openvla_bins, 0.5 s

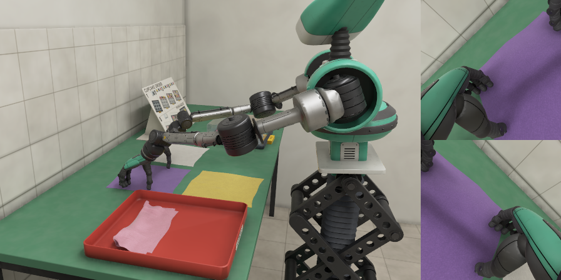R -216 102 1546, -4 96 29, -99 -7 10, 71, tips 15 4 124, 21 90 126, 4 89 125, -13 90 122, -27 90 109. L -262 160 1364, -2 95 32, 94 13 -32, 71, tips 15 -4 124, 21 -90 126, 4 -89 125, -13 -90 122, -28 -91 109. Base. Camera 585, 2 -95 -30

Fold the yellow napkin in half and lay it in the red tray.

129 130 129 128 128 128 186 128 128 128 128 128 128 128 128 128 128 128 128 128 128 128 128 128 128 128 128 128 187 128 127 129 128 128 128 128 128 128 128 130 128 128 129 128 128 128 128
